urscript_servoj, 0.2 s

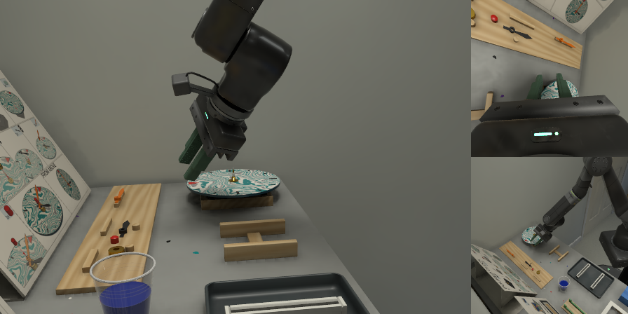R joints 6 46 93 54 2 62, 630 -97 92, 63 -4 -77, 65 -52 56, 28. Torso joints 492. Camera 183 490 275, 51 -83 -23, -86 -51 -3
servoj([0.1130, 0.8093, 1.6207, 0.9383, 0.0364, 1.0879])
rq_move(191)
set_torso([0.492])

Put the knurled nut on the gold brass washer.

servoj([0.0972, 0.8074, 1.6091, 0.8751, 0.1186, 0.8894])
